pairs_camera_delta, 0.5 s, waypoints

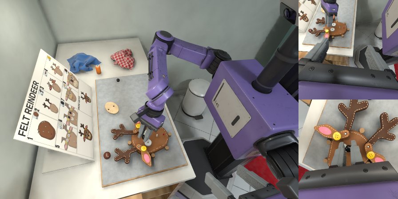R -22 146 640, -27 81 51, -80 -48 35, 17. L 196 193 405, -34 -24 91, 94 -4 34, 94. Base. Camera 661, 6 -65 -76

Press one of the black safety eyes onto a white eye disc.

R: position x=+18 y=+14 z=+3 rotation rx=-0.3 ry=-1.7 rz=-2.4 grip=-9 | L: position x=+0 y=+0 z=+0 | base forward=+0 left=+0 turn_left=+0.0
